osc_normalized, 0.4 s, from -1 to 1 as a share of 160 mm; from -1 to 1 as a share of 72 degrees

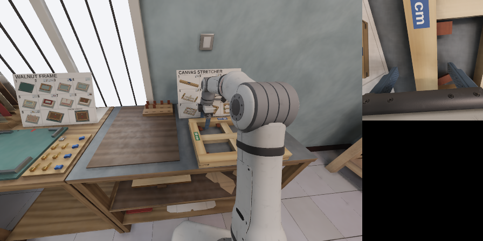R 603 134 25, -1 0 -100, -96 -28 1, 98. Base. Camera 9 166 461, 79 15 -60, 18 -98 0

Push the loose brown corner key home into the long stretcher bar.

[-0.031, 0.062, -0.046, 0.000, 0.000, 0.000, -0.79, 0.000, 0.000, 0.000]
